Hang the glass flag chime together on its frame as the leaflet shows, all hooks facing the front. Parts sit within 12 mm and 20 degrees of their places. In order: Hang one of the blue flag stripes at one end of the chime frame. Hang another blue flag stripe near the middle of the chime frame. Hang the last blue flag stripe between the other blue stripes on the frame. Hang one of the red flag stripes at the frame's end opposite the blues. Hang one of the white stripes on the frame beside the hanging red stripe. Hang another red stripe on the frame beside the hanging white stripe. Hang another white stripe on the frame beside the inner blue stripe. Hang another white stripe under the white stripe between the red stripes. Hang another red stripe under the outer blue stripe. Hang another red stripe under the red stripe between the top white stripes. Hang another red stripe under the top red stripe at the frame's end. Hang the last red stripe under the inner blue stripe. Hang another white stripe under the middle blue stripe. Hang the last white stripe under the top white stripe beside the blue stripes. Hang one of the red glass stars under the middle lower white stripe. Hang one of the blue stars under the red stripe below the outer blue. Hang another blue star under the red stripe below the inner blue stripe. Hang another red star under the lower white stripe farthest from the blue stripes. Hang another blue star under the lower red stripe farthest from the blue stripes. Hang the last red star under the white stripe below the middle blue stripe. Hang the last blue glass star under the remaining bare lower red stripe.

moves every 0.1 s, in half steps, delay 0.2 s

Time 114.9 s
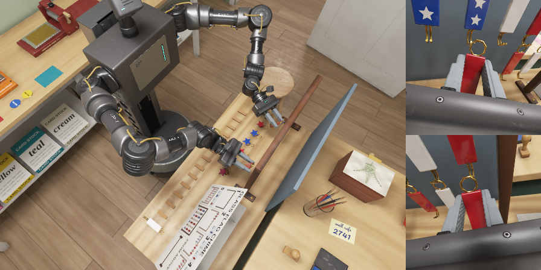C563 R549733327581536454451500413027e450675317 L584733376554519418417500445027e564688489

R538518475488498477500 L534516470479496488500e494580472
R534522476486500475500e531514522 L530522474475498484500
R519518485487500479500e531516522 L521522487477498486500
R508512495491500483515e521514515 L508512495483500489515
R500506498e510510507 L500506500
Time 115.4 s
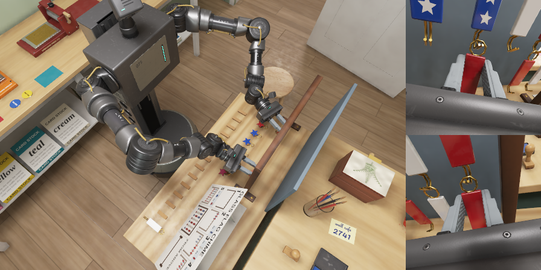C563 R556737323586519452452500412027e455678321 L591736371557501418418499443027e562703483

hold
hold
hold
R485500511504496506500e477502480 L487504513510502507500
R464502526509492517500e453506461 L468508528523506516500
